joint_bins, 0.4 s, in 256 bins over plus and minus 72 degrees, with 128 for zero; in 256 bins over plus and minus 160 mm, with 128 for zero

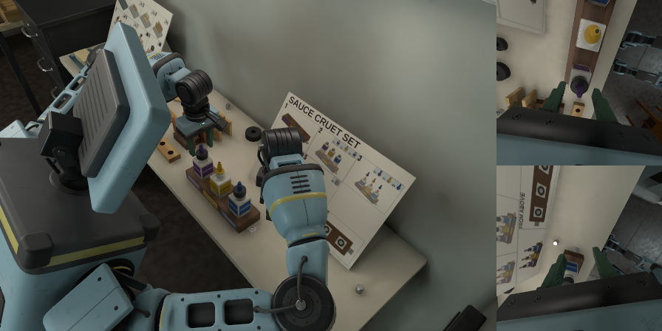R joints 140 46 -86 105 -71 104 -61, 476 -221 173, 0 1 -100, -85 -53 0, 50. L joints 139 26 -89 101 108 -96 -14, 468 84 146, 0 0 -100, -100 1 0, 50. Torso joints 361. Base. Camera 82 -590 897, 44 52 -73, 77 -63 1

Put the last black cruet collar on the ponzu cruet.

127 140 130 128 125 132 116 116 127 125 133 105 127 127 123 123 128 128 128 128
